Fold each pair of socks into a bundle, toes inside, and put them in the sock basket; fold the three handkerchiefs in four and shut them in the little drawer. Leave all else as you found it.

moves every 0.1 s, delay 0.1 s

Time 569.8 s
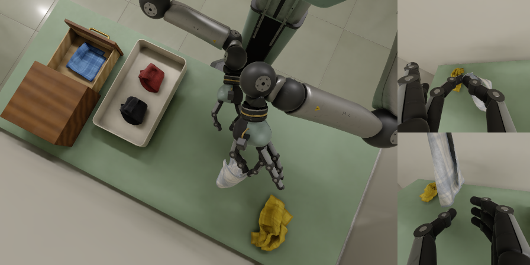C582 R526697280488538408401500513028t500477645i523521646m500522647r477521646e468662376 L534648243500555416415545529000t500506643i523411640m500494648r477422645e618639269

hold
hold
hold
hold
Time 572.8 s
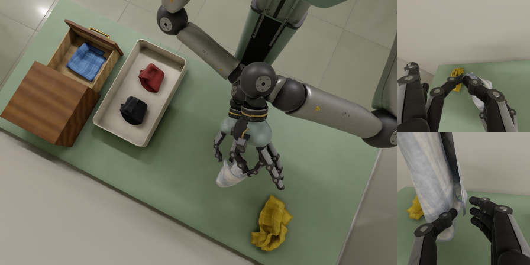C582 R526701251478538410403500523024t500479645i523519646m500520647r477520646e482665363 L534648243500555416415545529000t500506643i523411640m500494648r477422645e618639269

R497500494e500498496
R498500498
R500499500
hold
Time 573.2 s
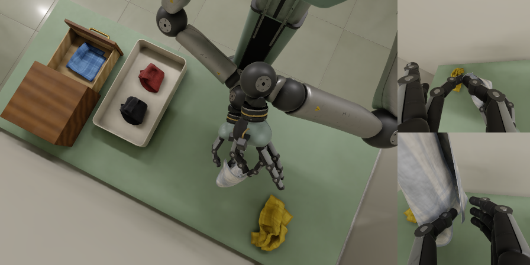C582 R524701248479538410403500523024t500479645i523519646m500520647r477520646e481664362 L534648243500555416415545529000t500506643i523411640m500494648r477422645e618639269

hold
hold
hold
hold
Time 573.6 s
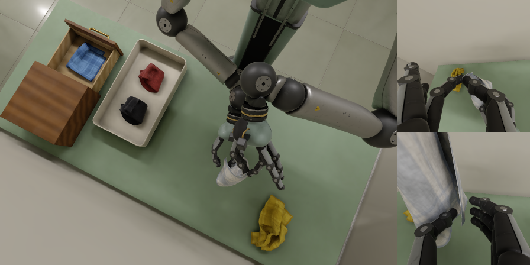C582 R524701248479538410403500523024t500479645i523519646m500520647r477520646e482664362 L534648243500555416415545529000t500506643i523411640m500494648r477422645e618639269

hold
Rt500518497m500487497
Rt500521494m500485494
Rt500521493m500485494
Rt500514494m500486493
Rm500486493
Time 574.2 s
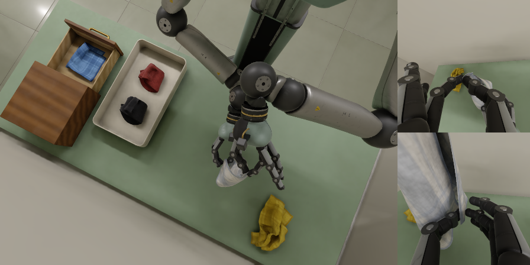C582 R524701248479538410403500523000t500493642i523519646m500510643r477520646e482664362 L534648243500555416415545529000t500506643i523411640m500494648r477422645e618639269

hold
hold
hold
hold
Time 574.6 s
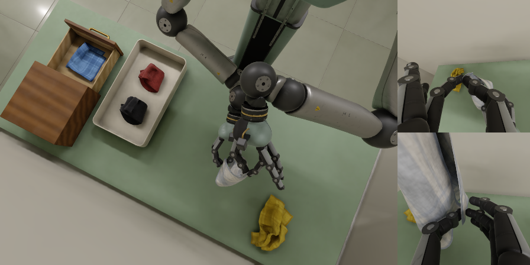C582 R524701248479538410403500523000t500493642i523519646m500510643r477520646e482664362 L534648243500555416415545529000t500506643i523411640m500494648r477422645e618639269

hold
hold
L500499502500501500500
R498498503500499501500 L501499502499502499500
R496497505501498503500 L502499503499504498500
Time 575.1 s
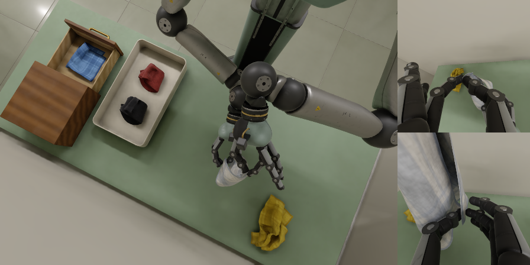C582 R524701248479538410403500523000t500493642i523519646m500510643r477520646e482664362 L534648243499555416416545530000t500506643i523411640m500494648r477422645e619639269

R495496506501498503500 L502498503499506497500
R495496506502498503500 L503499503498506496500
R495496506502497503500 L503499503498506496500
R494496506502497503500 L502499503498507496500
